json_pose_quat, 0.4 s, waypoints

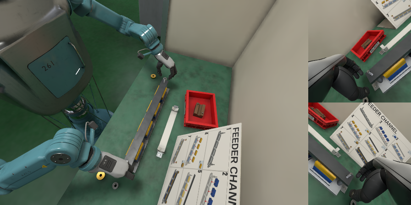R 520 -247 92, 0 0 -100, 100 0 0, 35, tips 15 22 124, 21 72 125, 4 72 125. L 521 247 92, 0 0 -100, -100 -1 0, 35, tips 15 -22 124, 21 -72 125, 4 -73 125. Base. Camera 642 -284 634, -18 53 -83, 94 35 3
{"right": {"position": [0.520, -0.247, 0.092], "rotation": [0.000, 0.705, 0.709, 0.002], "gripper": 0.035, "thumb": [0.015, 0.022, 0.124], "index": [0.021, 0.072, 0.125], "middle": [0.004, 0.072, 0.125]}, "left": {"position": [0.521, 0.247, 0.092], "rotation": [0.002, -0.710, 0.704, -0.002], "gripper": 0.035, "thumb": [0.015, -0.022, 0.124], "index": [0.021, -0.072, 0.125], "middle": [0.004, -0.073, 0.125]}, "base": [0.000, 0.000, 0.000]}

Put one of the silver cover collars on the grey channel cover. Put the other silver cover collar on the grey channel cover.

{"right": {"position": [0.508, -0.298, 0.048], "rotation": [0.000, 0.707, 0.708, 0.001], "gripper": 0.036, "thumb": [0.015, 0.021, 0.124], "index": [0.021, 0.073, 0.125]}, "left": {"position": [0.510, 0.298, 0.047], "rotation": [0.001, -0.709, 0.705, -0.001], "gripper": 0.036, "thumb": [0.015, -0.021, 0.124], "middle": [0.004, -0.072, 0.125]}}
